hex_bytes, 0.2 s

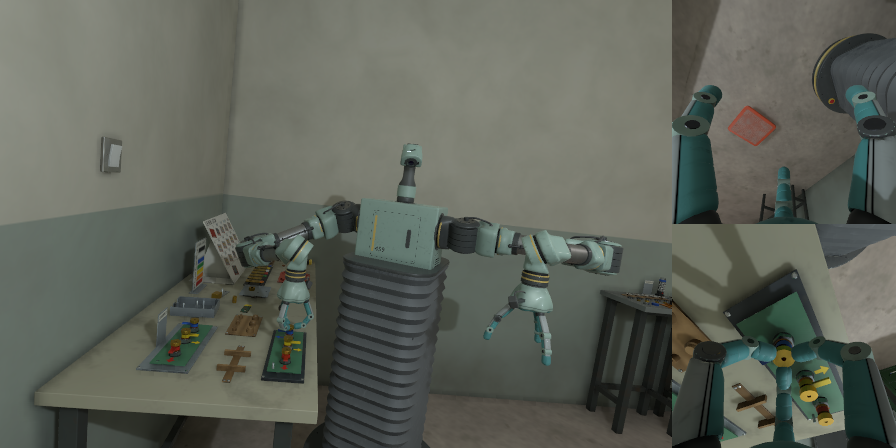R -87 443 1069, 0 100 0, 59 0 -81, 19, tips 0 -18 131, 15 9 132, -15 9 132. L 503 338 880, 0 100 0, -92 0 38, 142, tips 0 82 147, 71 -41 147, -71 -41 147. Base. Camera 488, 1 11 99, 99 -11 0

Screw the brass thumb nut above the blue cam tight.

800800800800800800F748007B483F87A85086678984A867800800800800800800000800800800800800800800800800800800800
